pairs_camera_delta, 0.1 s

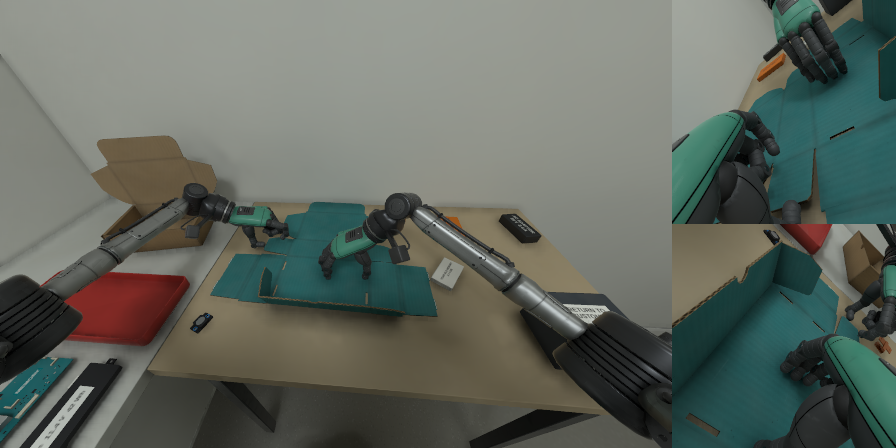R 25 121 541, 1 77 64, -100 -3 6, 72, tips 15 2 124, 21 90 125, 4 89 125, -12 90 122, -28 92 108. L -170 54 626, 36 70 61, -93 34 16, 31, tips 15 -14 108, 16 -77 108, 6 -44 74, -10 -41 66, -22 -39 60. Base. Head 7 29. Camera 452, -2 -78 -63

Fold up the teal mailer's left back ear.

R: position x=+1 y=+9 z=+7 rotation rx=-0.5 ry=-0.2 rz=+0.2 grip=-15 thumb thumb_x=+1 thumb_y=+10 thumb_z=+0 index index_x=+0 index_y=-1 index_z=+0 middle middle_x=+0 middle_y=+3 middle_z=+1 ring ring_x=+0 ring_y=+0 ring_z=+0 little little_x=+0 little_y=+0 little_z=+0 | L: position x=+10 y=-8 z=-6 rotation rx=+0.0 ry=+0.9 rz=-0.8 grip=-6 thumb thumb_x=+2 thumb_y=-5 thumb_z=-3 index index_x=+0 index_y=+0 index_z=+0 middle middle_x=+0 middle_y=+0 middle_z=+1 ring ring_x=+0 ring_y=+0 ring_z=+0 little little_x=+0 little_y=+0 little_z=+0 | base forward=+0 left=+0 turn_left=+0.0
